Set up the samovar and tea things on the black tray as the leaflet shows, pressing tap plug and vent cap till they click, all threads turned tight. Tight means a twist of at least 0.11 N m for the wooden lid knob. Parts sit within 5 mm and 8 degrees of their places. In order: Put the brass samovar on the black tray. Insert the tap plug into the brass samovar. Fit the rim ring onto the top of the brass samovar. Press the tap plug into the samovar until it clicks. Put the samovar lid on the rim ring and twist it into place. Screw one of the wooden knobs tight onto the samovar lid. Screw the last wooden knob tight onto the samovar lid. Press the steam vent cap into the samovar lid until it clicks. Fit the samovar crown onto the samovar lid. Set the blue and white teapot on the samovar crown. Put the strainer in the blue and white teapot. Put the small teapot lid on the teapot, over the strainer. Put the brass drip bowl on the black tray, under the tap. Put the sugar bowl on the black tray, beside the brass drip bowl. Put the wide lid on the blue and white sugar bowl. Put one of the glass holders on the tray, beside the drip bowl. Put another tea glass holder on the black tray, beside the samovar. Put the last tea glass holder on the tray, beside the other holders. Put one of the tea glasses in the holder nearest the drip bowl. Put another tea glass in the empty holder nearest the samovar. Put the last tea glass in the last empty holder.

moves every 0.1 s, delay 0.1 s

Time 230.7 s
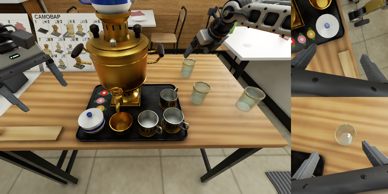C546 R558570387483586548594500533098e594519293 L431562309522597487451500413100e376526261 E500546

R499516512
hold
hold
hold
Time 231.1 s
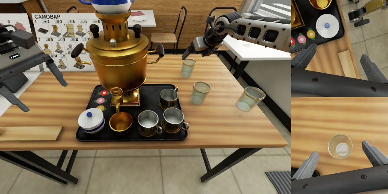C546 R559577394485582555596500527098e591524296 L431562309522597487451500413100e376526261 E500546

hold
hold
hold
R499500500
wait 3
R499512503
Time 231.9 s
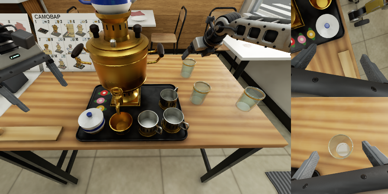C546 R558577393485582555596500527098e591524296 L431562309522597487451500413100e376526261 E500546

R499524507
R498528509
R498524509
R498518507
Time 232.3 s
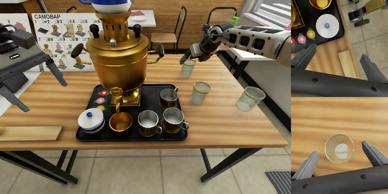C546 R558586396485582555596500527098e588528297 L431562309522597487451500413100e376526261 E500546

R499513505500500500460
R500506503
hold
hold
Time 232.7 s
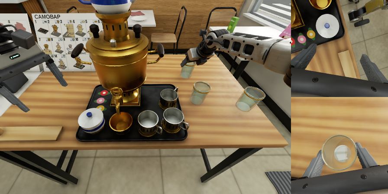C546 R557591398484582555596500527067e584532299 L431562309522597487451500413100e376526261 E500546

R500498500
R499488499
R497475495
R492465482
R485462469
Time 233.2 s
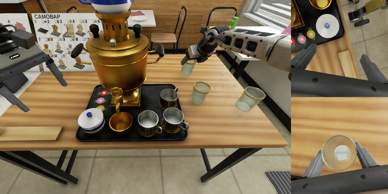C546 R557586397485582555596500527067e585529299 L431562309522597487451500413100e376526260 E500546

R479466458e528467481
R475473452e525469479
R474479448
R473483447499499500500
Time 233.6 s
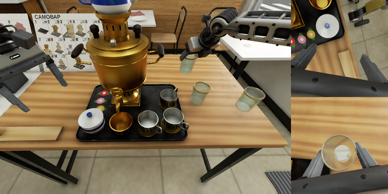C546 R549572381485582556596499527067e597517291 L431562309522597487451500413100e376526261 E500546

R472486448500498500500
R471489450500497500500
R469493450499495500500
R467495449499494500500e502490495
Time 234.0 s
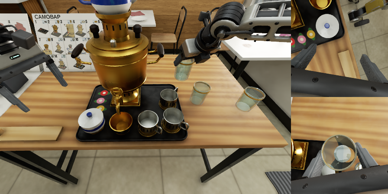C546 R537566359484581556596499530067e603510285 L431562309522597487451500413100e376526261 E500546

R465499448499493501500e497490499
R464502448500492500500
R462505450500491500500
R461508452499491500500
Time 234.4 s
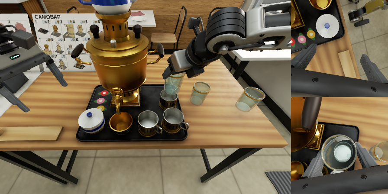C546 R523565338478582553592499539067e602507285 L431563309522597487451500413100e376526261 E500546

R462510455499491500500e476496515
R465510461500493500500e473495516
R472508470500496500500e474497515
R479506479e478500513
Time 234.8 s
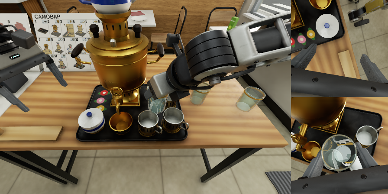C546 R507568319472582550587499550067e592505291 L431562309522597487451500413100e376526261 E500546

R488504489500499501500e488500507
Re496500502
hold
hold
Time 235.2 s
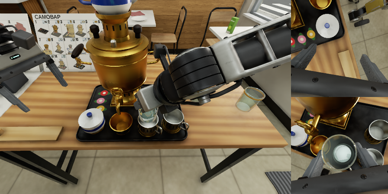C546 R501571313470582550586500551067e586505294 L431563309522597487451500413100e376526261 E500546

hold
hold
R501499500
hold
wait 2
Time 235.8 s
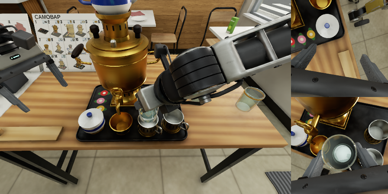C546 R501571313470582550586500551067e586505294 L431563309522597487451500413100e376526261 E500546

R500507500499500500500
R500514500
R500518500
R500518500
